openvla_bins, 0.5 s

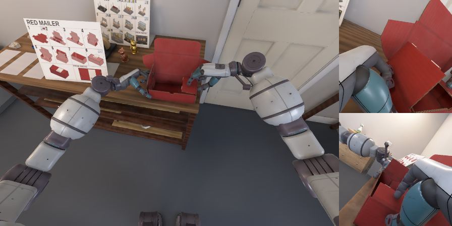R 128 -139 666, -52 39 76, -84 -40 -37, 24, tips 21 27 153, 22 89 155, 9 54 93. L -91 -151 718, 89 37 27, -22 87 -44, 82, tips 21 14 151, 30 -48 85, 10 -130 158. Base. Camera 1344, 0 -54 -84

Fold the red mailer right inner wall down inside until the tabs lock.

123 131 135 119 182 94 51 128 128 128 128 128 128 128 128 128 128 128 128 128 128 128 144 128 128 128 128 128 128 128 128 128 128 128 128
